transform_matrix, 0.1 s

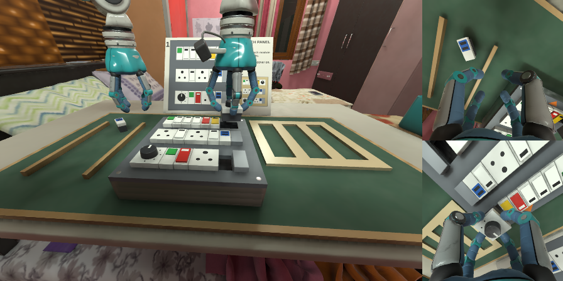R 499 58 107, -1 0 -100, 96 28 -1, 40, tips 0 -27 122, 27 0 123, 0 27 122, -26 0 123. L 495 308 94, 0 2 -100, 99 -14 0, 45, tips 0 29 123, 29 0 123, 0 -29 123, -29 0 123. Camera 165 22 209, 84 21 -50, 24 -97 0
right matrix: -0.278 0.961 -0.009 0.499 0.961 0.278 -0.003 0.058 0.000 -0.010 -1.000 0.107; gripper: 0.040; thumb: 0.000 -0.027 0.122; index: 0.027 0.000 0.123; middle: 0.000 0.027 0.122; ring: -0.026 0.000 0.123
left matrix: 0.139 0.990 -0.002 0.495 0.990 -0.139 0.016 0.308 0.015 -0.004 -1.000 0.094; gripper: 0.045; thumb: 0.000 0.029 0.123; index: 0.029 0.000 0.123; middle: 0.000 -0.029 0.123; ring: -0.029 0.000 0.123

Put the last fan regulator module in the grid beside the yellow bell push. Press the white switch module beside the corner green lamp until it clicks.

right matrix: -0.192 0.981 -0.003 0.505 0.981 0.192 -0.001 0.063 -0.001 -0.003 -1.000 0.101; gripper: 0.025; thumb: 0.000 -0.018 0.119; index: 0.011 0.000 0.117; middle: 0.000 0.012 0.117; ring: -0.011 0.000 0.117
left matrix: -0.051 0.999 -0.006 0.500 0.999 0.051 0.013 0.359 0.013 -0.006 -1.000 0.089; ring: -0.028 0.000 0.123
